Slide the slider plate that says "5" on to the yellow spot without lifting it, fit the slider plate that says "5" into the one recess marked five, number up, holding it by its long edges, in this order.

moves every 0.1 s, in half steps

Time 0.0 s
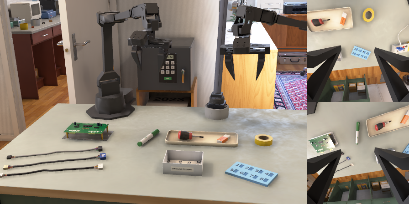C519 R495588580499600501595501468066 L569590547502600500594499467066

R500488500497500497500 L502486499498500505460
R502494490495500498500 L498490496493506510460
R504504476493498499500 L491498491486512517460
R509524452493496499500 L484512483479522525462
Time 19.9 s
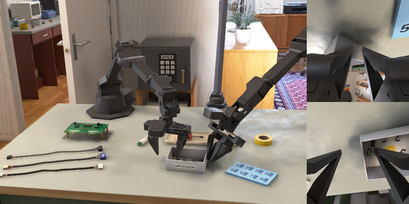C519 R507649535500600497595499468066 L538646524441576473542500409017

R504462494
R503464497491502495500
R503468497493502494500
R503484497496502495500
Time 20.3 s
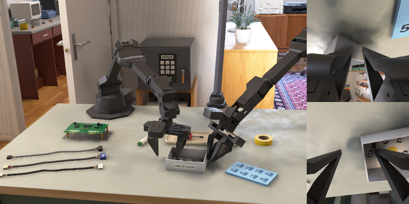C519 R507650536500600497595499467066 L538646524441576473542500409017

R504498498497502497500
R503504497499502498500
R501504497
R506498493499500498500
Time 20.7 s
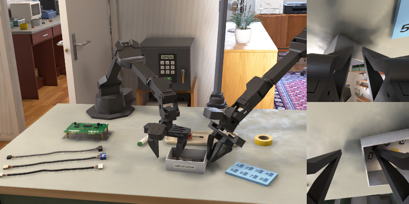C519 R507652536501600497594498467066 L538646524441576473542500409017

R511488486
R515488480497498499500
R515488480
R515488480
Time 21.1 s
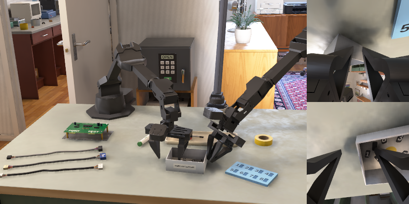C519 R508652534501600498594498467066 L538646524441576473542500409017

R513488481
R513490481
R513490481
R513490481
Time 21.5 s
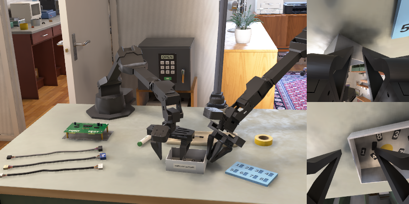C519 R510652532501600498595498468066 L538646524441576473542500409017

R514488483
R514488483
R514488483
R514488483
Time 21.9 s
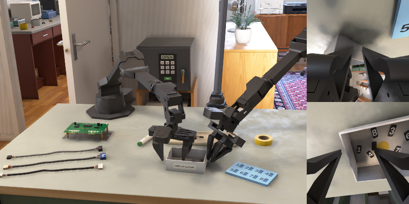C519 R511652530501600498595498468066 L538646524441576473542500409017

R515488484
R517488484
R517488485
R518488487
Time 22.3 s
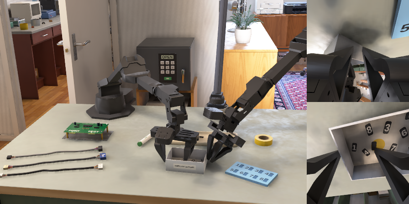C519 R513652528501600498595498468066 L538646524441576473542500409017

R517486488497498497500
R516478491495498498500
R514468492
R510460493
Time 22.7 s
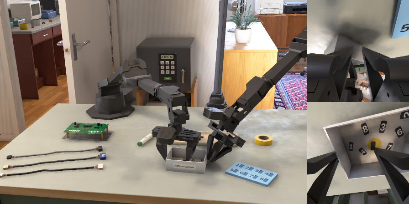C519 R514651527501600497595498468066 L538646524441576473542500409017

R508460494
R504466494
hold
hold
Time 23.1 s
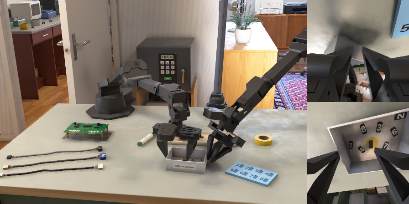C519 R514649527501600497595498468066 L538646524441576473542500409017

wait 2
R500468491492498497500
R497456488491496495500
R494456487489494496500
R494452487489492496500
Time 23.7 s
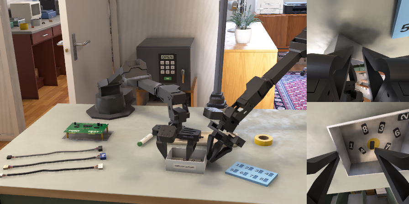C519 R514650527501600498596498471066 L538646524441576473542500409017

R496450486
R499456487491494495500
R501466488492496497500
R502476490
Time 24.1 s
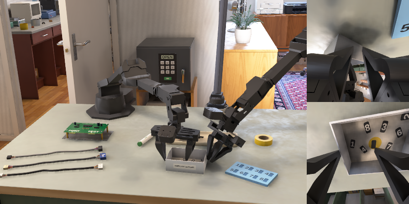C519 R513650527501600497596498474066 L538646524441576473542500409017

R503482492495500498500
R501484493
R498474496495500498500
R497466499494500496500
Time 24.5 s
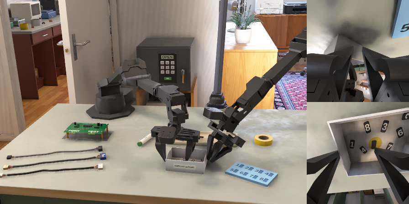C519 R513651527501600497596498474066 L538646524441576473542500409017

R495462503
R493454503
R493456503
R492456502
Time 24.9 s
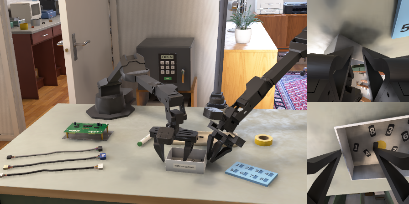C519 R512652529501600498596498474066 L538646524441576473542500409017

R492456502
R492456502
R492456502
R493456499
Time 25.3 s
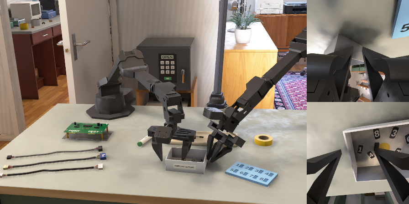C519 R510652531501600498596498474066 L538646524441576473542500409017

R497448495489500496500
R502440490
R503432488
R504428489
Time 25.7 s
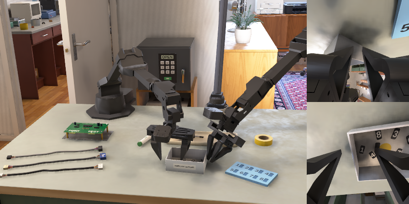C519 R509651531501600498596499474066 L538646524441576473542500409017

R506430489489500494500
hold
hold
R506446489
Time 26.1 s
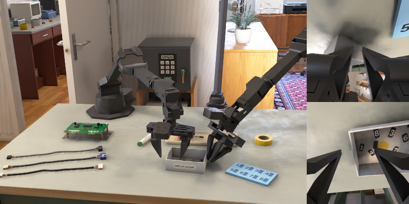C519 R510649531501600497596498474066 L538646524441576473542500409017

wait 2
R511468491490500502500
R516486491491500509500
R518492492491500509500
R518502496493498508500
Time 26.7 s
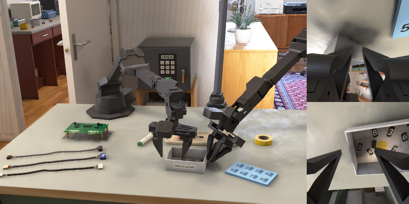C519 R511650531497600495596502473066 L538646524441576473542500409017

R514498496
hold
R504488489
hold
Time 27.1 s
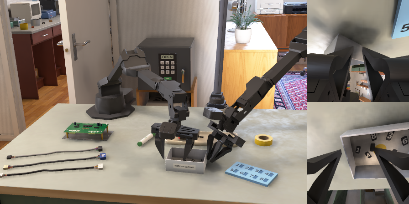C519 R512651531495600494597503474066 L538646524441576473542500409017

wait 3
R503484492
R500486491
R500488491
R500492491497502499500
R499496494
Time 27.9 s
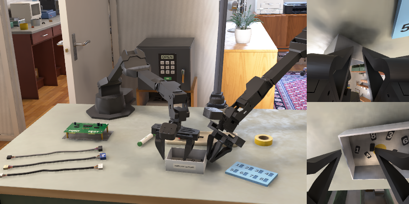C519 R512652531495600494597503474066 L538646524441576473542500409017

R501500493500502500500
R509496491497500499500
R517496490497498497500
R522496490494498496500
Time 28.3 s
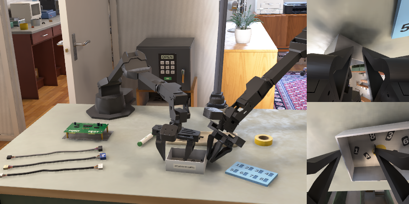C519 R512652530495600494597503474065 L538646524441576473542500409017

R525490488494498496500
R525468488489498494500
R524444489486498493500
R521436493
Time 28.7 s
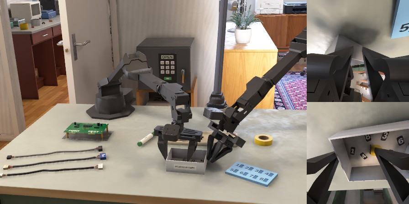C519 R514652529497600492597501475066 L538646524441576473542500409017

R511432495 L488482503
hold
hold
hold
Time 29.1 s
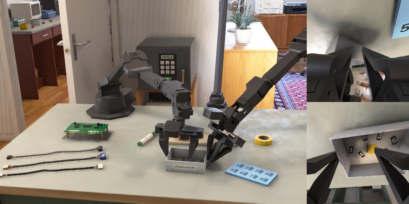C519 R515650529497600491597500475066 L538646524441576473542500409017

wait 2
R497442493
R490434493491500495500
R480432494
R471436494
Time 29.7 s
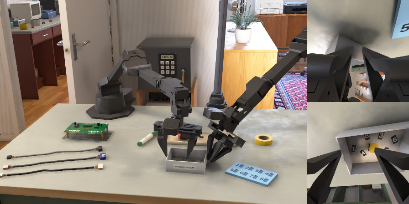C519 R514648530497600491597501476066 L538646524441576473542500409017

R470448492
R473462495
R481486498494502496500
R491506500497500497500
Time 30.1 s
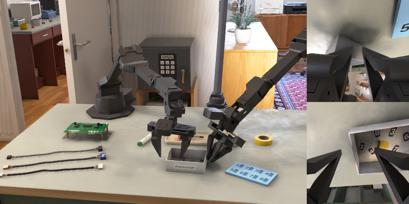C519 R509648530497600491597501475066 L538646524441576473542500409017

R505502497
R515490495495500498500
R521486493
R523486492
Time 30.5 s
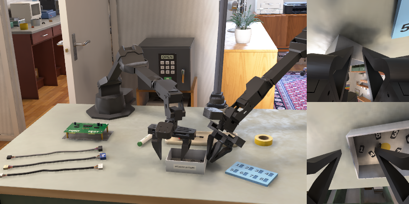C519 R510651530497600491597501475066 L538646524441576473542500409017

R523484492
R517482490
hold
hold
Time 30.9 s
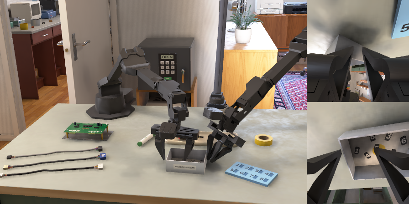C519 R512651530497600491597501475066 L538646524441576473542500409017

hold
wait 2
R507482490
R508484490
R510486489
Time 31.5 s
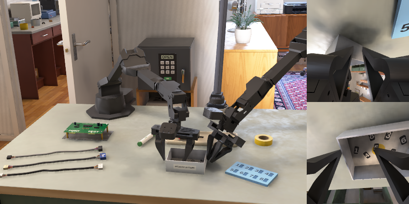C519 R512651529497600491597501475066 L538646524441576473542500409017

R510488489
R509488491
R508490494497500499500
R509490491
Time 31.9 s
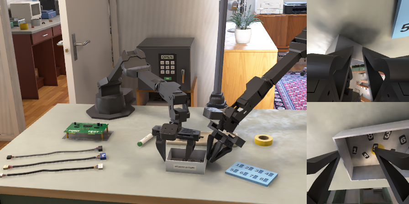C519 R513652529497600491597501475066 L538646524441576473542500409017

R512490488499502498500
R513490485497504499500
R513486485
R511464486494502496500
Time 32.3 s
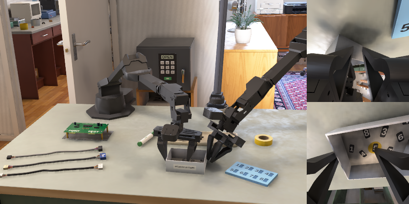C519 R514652527497600491596501473066 L538646524441576473542500409017

R511440486489502496500
R509432487489500494500
R508430490
hold
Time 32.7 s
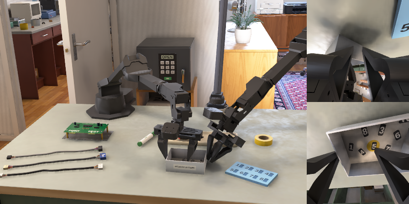C519 R514650527497600491596501473066 L538646524441576473542500409017

R508434490
hold
hold
hold
hold
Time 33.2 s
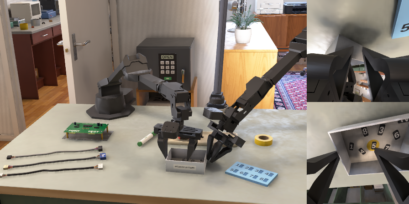C519 R514650527497600491596501473066 L538647524441576473542500409017

R501426493
R495410498491500495500
R482384508
R467372520 L489476501
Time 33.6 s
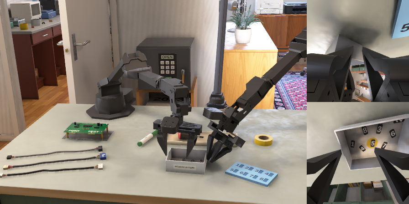C519 R513645528497600491596500473066 L538647524441576473542500409017

R440374532 L489446496502490504500
R416384543 L490418493503480503500
R394402553 L486408493506470499500
R383414561 L480410496507468497500
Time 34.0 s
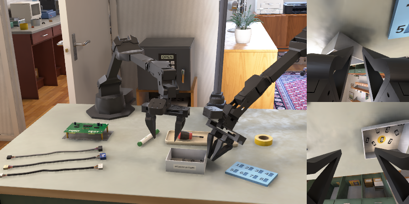C519 R503632535497600491596500474066 L538644524446579471551503414017

R378422565492504497500 L470426501508464494500
R381428566 L458440504508462494500
R391434564 L450460506509462491500
R400440559 L445476510509462491500
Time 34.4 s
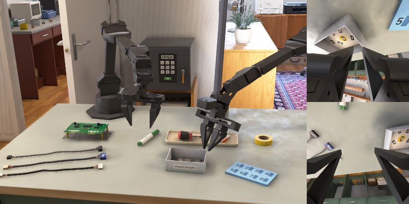C519 R484625545497600491596500472066 L534637524457584466569506428017

R420446550492500497500 L444482508511462491500
R439454539 L443486506511458491500
R463462524 L444496502511460491500
R482470513493500499500 L446506498512460492500
